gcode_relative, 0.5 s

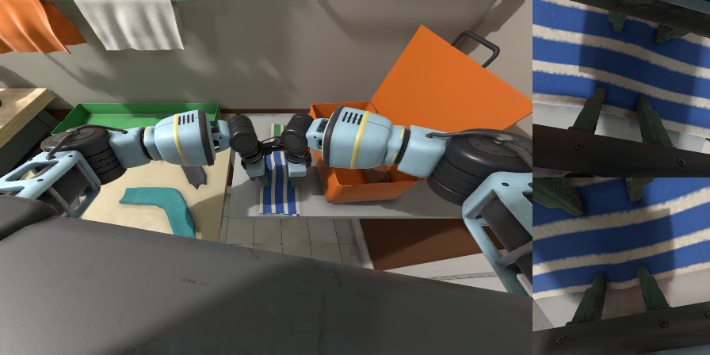R 516 -28 795, 2 -6 -100, 98 18 0, 41. L 504 64 796, 6 -29 -95, -98 -17 0, 43. Base. Head 9 57. Camera 177 11 1308, 53 9 -84, 16 -99 0

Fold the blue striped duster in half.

T1 G91 G1 X0.4 Y0.1 Z0.7 A0.3 B0.0 C-0.5 S31.0
T2 G91 G1 X0.0 Y-0.3 Z-2.1 A-0.2 B-0.1 C0.0 S32.3
